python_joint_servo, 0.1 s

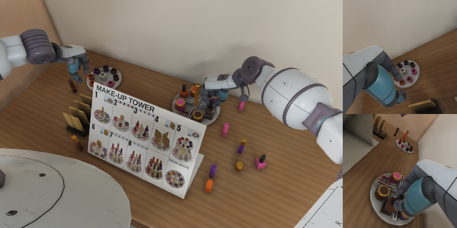R joints 110 33 -102 77 123 -47 -56, 802 -33 105, 0 5 -100, 11 99 5, 0, tips 22 45 152, 24 75 154, 9 56 78. L joints 136 81 -121 117 59 -56 56, 660 462 198, 0 0 -100, -99 -17 0, 14, tips 21 -34 153, 23 -82 155, 8 -54 93. Torso joints 470. Base. Camera 134 -163 923, 54 25 -80, 40 -91 -1
right.servo_j([1.911, 0.568, -1.776, 1.347, 2.144, -0.824, -0.971])
right.gripper.move(0.000)
right.move_thumb(0.022, 0.045, 0.152)
right.move_index(0.024, 0.075, 0.154)
right.move_middle(0.009, 0.056, 0.078)
left.servo_j([2.376, 1.421, -2.111, 2.037, 1.022, -0.982, 0.976])
left.gripper.move(0.014)
left.move_thumb(0.021, -0.034, 0.153)
left.move_index(0.023, -0.082, 0.155)
left.move_middle(0.008, -0.054, 0.093)
torso.move(0.470)
base.move(0.000, 0.000, 0.000)

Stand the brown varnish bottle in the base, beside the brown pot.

right.servo_j([1.899, 0.561, -1.759, 1.325, 2.164, -0.857, -1.009])
right.move_thumb(0.024, 0.061, 0.147)
right.move_index(0.027, 0.061, 0.149)
left.move_index(0.023, -0.083, 0.155)
